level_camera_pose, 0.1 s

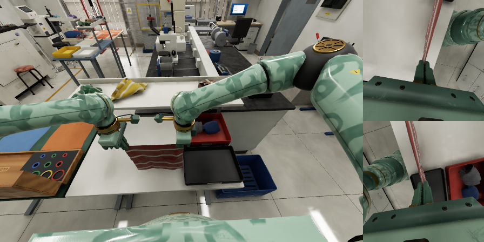R -2 432 261, -7 100 -1, -4 0 100, 2. L -227 433 252, 6 100 0, 5 -1 -100, 2. Base. Head -3 48. Camera 688, 0 74 67, 100 0 0
R499608315493600499496500600002 L443608313506600500505499400002 B500500500 E500500

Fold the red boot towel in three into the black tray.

R507603314492600499496500600000 L451603312508600500505499400000 E499500
